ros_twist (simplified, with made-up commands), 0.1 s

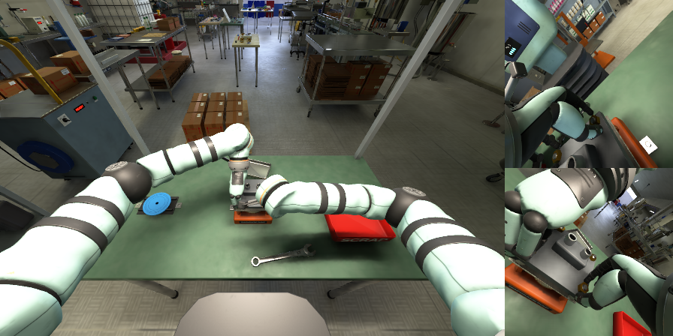R 419 -54 121, 1 0 -100, 99 -14 1, 11, tips 13 23 104, 13 57 106, 6 36 62. L 419 50 121, -1 0 -100, 100 3 -1, 12, tips 13 -22 105, 13 -57 105, 5 -37 62. Base. Head 0 42. Camera 119 0 598, 69 0 -73, 0 -100 0

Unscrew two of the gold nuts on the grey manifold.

right_twist: {linear: {x: 0.000, y: 0.000, z: 0.000}, angular: {x: 0.00, y: 0.00, z: 0.00}}
right_gripper: {position: 0.004}
right_thumb: {thumb_x: 0.000, thumb_y: 0.000, thumb_z: 0.000}
right_index: {index_x: 0.000, index_y: 0.000, index_z: 0.000}
right_middle: {middle_x: 0.000, middle_y: 0.000, middle_z: 0.000}
left_twist: {linear: {x: 0.000, y: 0.000, z: 0.000}, angular: {x: 0.00, y: 0.00, z: 0.00}}
left_gripper: {position: 0.006}
left_thumb: {thumb_x: 0.000, thumb_y: 0.000, thumb_z: 0.000}
left_index: {index_x: 0.000, index_y: 0.000, index_z: 0.000}
left_middle: {middle_x: 0.000, middle_y: 0.000, middle_z: 0.000}
cmd_vel: {linear: {x: 0.000, y: 0.000}, angular: {z: 0.00}}
head: {pan: 0.00, tilt: 0.00}
